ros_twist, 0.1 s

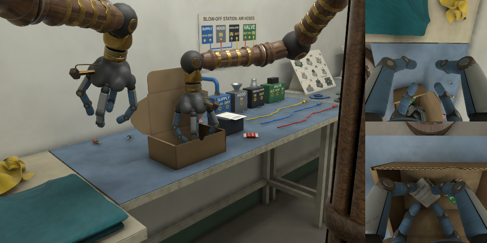R 561 -36 52, 0 -1 -100, 71 70 -1, 57, tips 0 -40 177, 30 -1 176, 0 36 177, -34 0 177. L 573 305 214, 40 5 -91, 61 73 31, 67, tips 0 43 179, 43 0 179, 0 -43 179, -43 0 179. Base. Camera -273 712 436, 74 -61 -27, -65 -76 -4

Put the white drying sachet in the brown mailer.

right_twist: {linear: {x: 0.000, y: 0.000, z: 0.000}, angular: {x: 0.00, y: 0.00, z: 0.00}}
right_gripper: {position: 0.084}
right_thumb: {thumb_x: 0.000, thumb_y: -0.010, thumb_z: 0.008}
right_index: {index_x: 0.000, index_y: 0.000, index_z: 0.000}
right_middle: {middle_x: 0.000, middle_y: 0.012, middle_z: 0.004}
right_ring: {ring_x: 0.000, ring_y: 0.000, ring_z: 0.000}
left_twist: {linear: {x: 0.000, y: 0.000, z: 0.000}, angular: {x: 0.00, y: 0.00, z: 0.00}}
left_gripper: {position: 0.045}
left_thumb: {thumb_x: 0.000, thumb_y: -0.043, thumb_z: 0.000}
left_index: {index_x: -0.045, index_y: 0.000, index_z: 0.001}
left_middle: {middle_x: 0.000, middle_y: 0.045, middle_z: 0.001}
left_ring: {ring_x: 0.045, ring_y: 0.000, ring_z: 0.001}
cmd_vel: {linear: {x: 0.000, y: 0.000}, angular: {z: 0.00}}
